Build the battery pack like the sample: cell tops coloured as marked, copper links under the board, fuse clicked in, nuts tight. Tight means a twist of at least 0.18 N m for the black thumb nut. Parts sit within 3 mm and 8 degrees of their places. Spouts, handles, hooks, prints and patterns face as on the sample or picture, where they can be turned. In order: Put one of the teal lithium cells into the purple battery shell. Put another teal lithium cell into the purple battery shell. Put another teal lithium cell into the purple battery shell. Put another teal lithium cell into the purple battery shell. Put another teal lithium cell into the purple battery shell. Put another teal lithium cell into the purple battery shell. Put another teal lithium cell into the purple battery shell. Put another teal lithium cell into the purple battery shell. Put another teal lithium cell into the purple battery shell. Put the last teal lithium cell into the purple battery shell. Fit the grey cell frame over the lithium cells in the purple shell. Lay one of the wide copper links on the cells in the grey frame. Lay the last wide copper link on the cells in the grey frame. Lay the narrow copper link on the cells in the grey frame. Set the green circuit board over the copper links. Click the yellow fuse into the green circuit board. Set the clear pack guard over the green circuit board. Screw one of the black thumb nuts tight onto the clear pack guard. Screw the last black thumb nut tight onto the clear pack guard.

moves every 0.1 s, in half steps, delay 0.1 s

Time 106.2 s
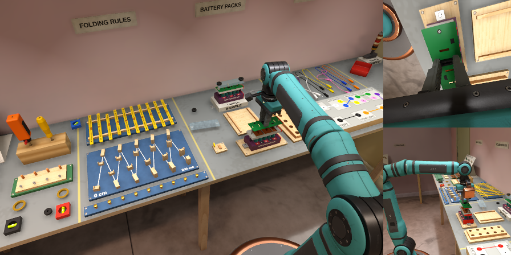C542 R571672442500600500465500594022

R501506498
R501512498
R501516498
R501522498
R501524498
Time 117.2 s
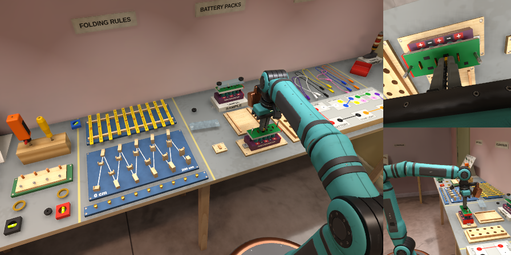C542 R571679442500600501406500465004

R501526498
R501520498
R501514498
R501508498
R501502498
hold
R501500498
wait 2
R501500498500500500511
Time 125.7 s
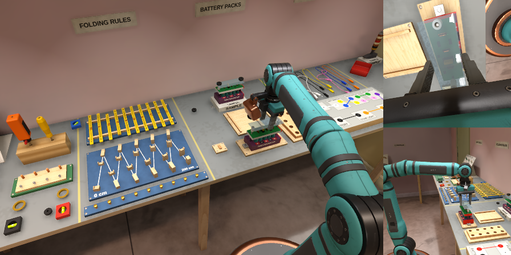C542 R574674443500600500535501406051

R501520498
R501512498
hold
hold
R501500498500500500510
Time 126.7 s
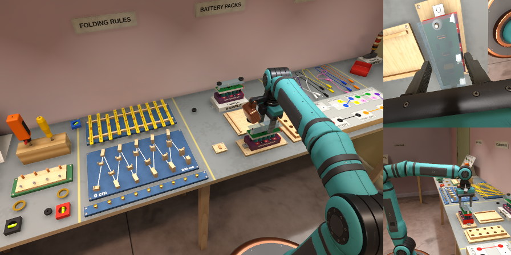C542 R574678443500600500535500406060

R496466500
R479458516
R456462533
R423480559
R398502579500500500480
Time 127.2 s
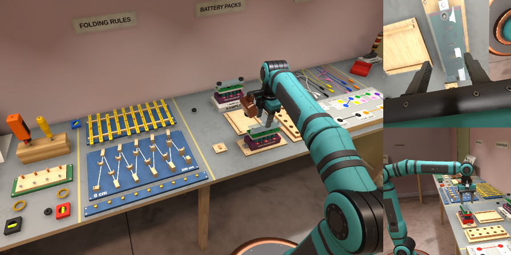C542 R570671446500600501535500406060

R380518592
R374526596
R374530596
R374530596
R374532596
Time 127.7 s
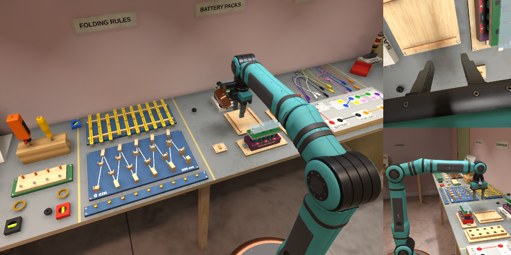C542 R545676466501600500535500406040

R374530598
R374532596
R374532596
R373532595
R375532594
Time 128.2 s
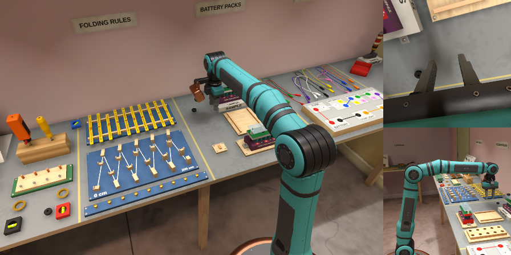C542 R519683486501600500535500406040

R386538588
R404546573499502502500
R438550547
R468546522
R492530505502500501500
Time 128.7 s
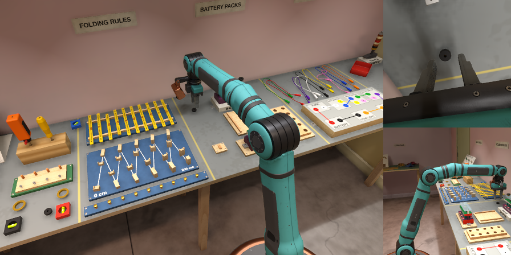C542 R498692503500600499534499406040

hold
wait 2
R499498497
R499500497500502500500
R499506497500518500500
R499516497500534500500
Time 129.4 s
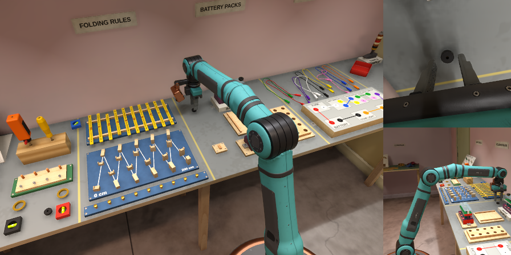C542 R498695503500600500534500406040

R499526497500546500500
R499532496500544500500
R499528496500530500500
R501518496
R500508498
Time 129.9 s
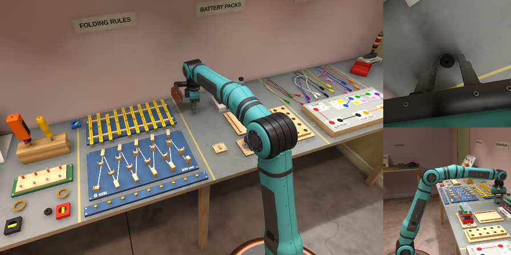C542 R497701503500600500508500400040

R500502498502500500476
hold
hold
R500496498500500500500
R500494498
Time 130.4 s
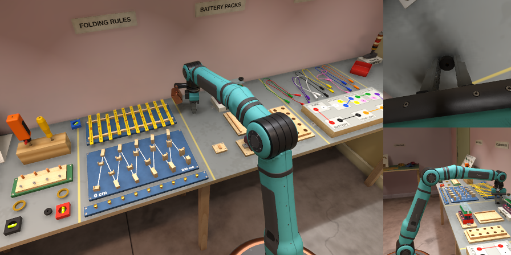C542 R497702503500600500507500400026

R500480498
R502460496
R507432492
R517414487500496500500
R550418467500486500500
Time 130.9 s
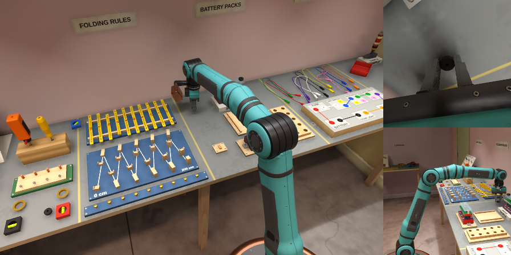C542 R498697503500600500507500400026

R588434446500474500500
R619450426500462500500
R632458417500452500500
R637464414500444498500
R637466414501442498500
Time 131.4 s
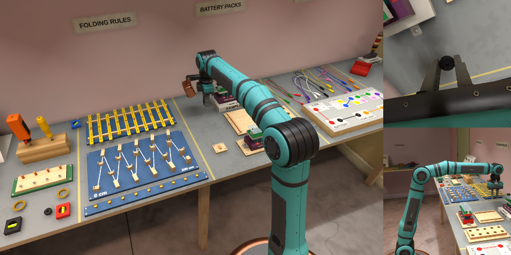C542 R515684492499600500526500403026

R639466416501440498500
R639464414498440499500
R639464414498440499500
R638464413498442499500
R639464415500442497500
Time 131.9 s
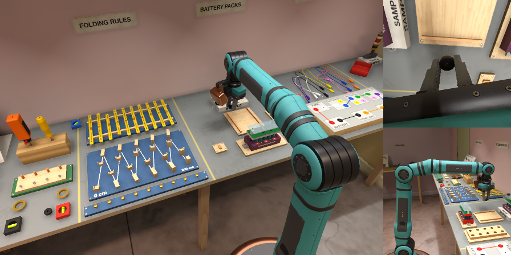C542 R544677475499600500564501423026

R640464416500442497500
R640466415500442497500
R638466414500444497500
R627474420499456498500
R610486433499468498500
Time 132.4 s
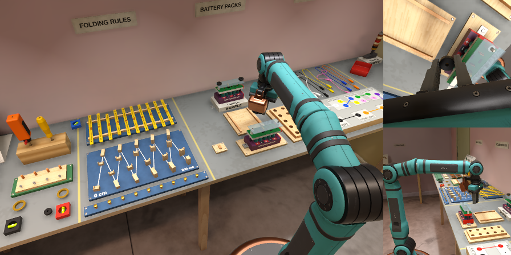C542 R573670457499600500590501456026

R577508454
R544524474499492498500
R517524488
hold
R501502497
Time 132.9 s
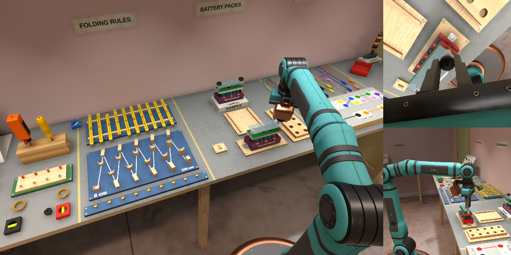C542 R588672448500600500595500470026

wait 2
R499502498
R499508498
R499512498
R501512497
R501508497
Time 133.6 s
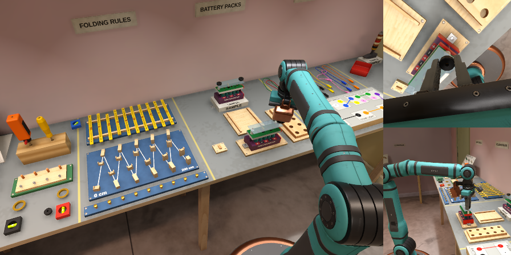C542 R589674448500600500595500470026

R501504497502508499500
R499504498500544500500
R499504498500588500500
R499504498500622500500
R501504497500636500500
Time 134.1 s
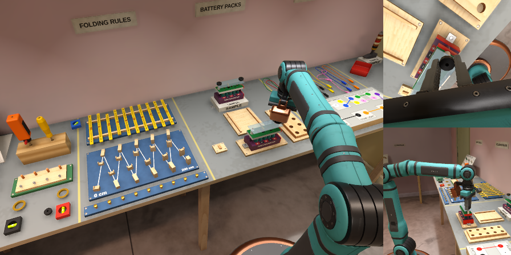C542 R589674448500600500588500452026

R500504497500638500500
R501504498500640500500
R501504498500640500500
R501502498500640500500
R500502498500640500500
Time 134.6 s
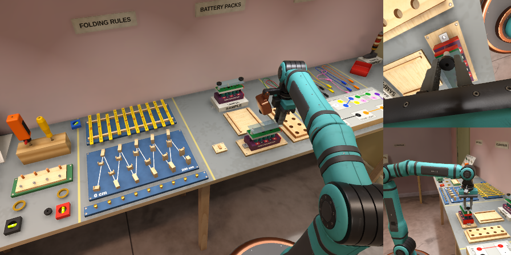C542 R588674448500600500507500400026

R500502498500640500500
R501502497500640500500
R501502497500638500500
R500502497500638500500
R501502498500640500500
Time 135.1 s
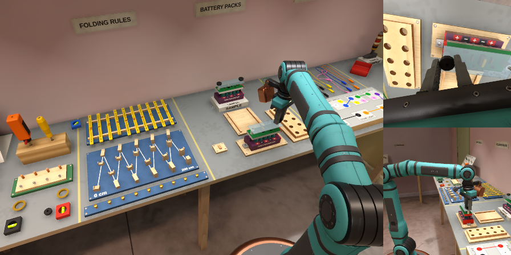C542 R589674448500600500420500440026

R501502498500640500500
R500502498500640500500
R500502498500640500500
R500502498500640500500
R501502497500640500500
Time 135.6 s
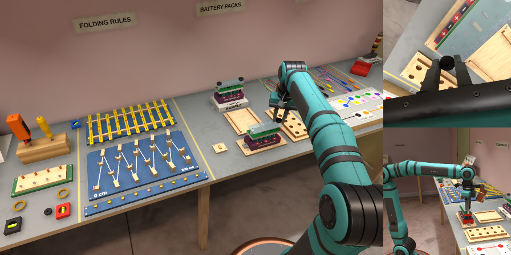C542 R589674448500600500407500536026

R501502497500638500500
R500502497500638500500
R499502497500640500500
R501502498500640500500
R500502498500640500500
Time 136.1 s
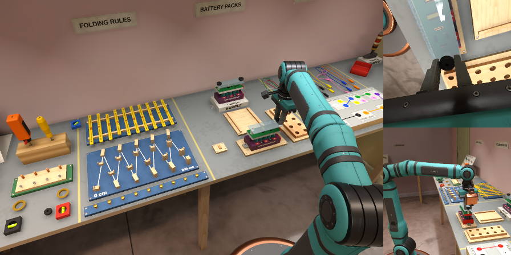C542 R589674448500600500480500598026

R500502498500640500500
R500502498500640500500
R499502498500640500500
R500502497500638500500
R500502497500618500500
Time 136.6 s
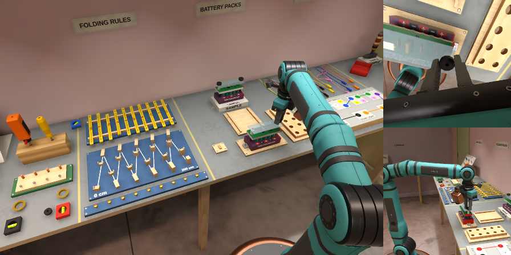C542 R589674448500600500573500569026

R501502498500576500500
R501502498500536500500
hold
hold
hold
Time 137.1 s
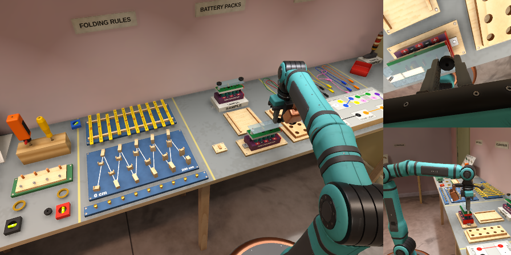C542 R589674448500600500598500522026

R500500498500456500510
R500500498500412500500
R501498498500374500500
R501494498502364501500
R500494497502362501500
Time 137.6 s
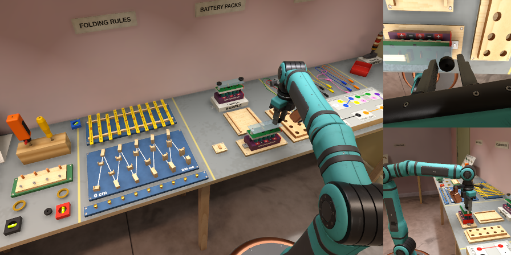C542 R589675448500600500576500565036

R500494497500362500500
R500494496502362499500
R501496497502362499500
R499496496502362500500
R500498498500362500500
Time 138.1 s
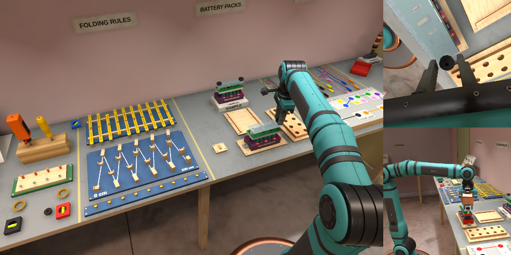C542 R589674448500600500485500599036

R500498498500362500500
R501498498500362500500
R500498497500362500500
R500496497502362499500
R500496496500362500500
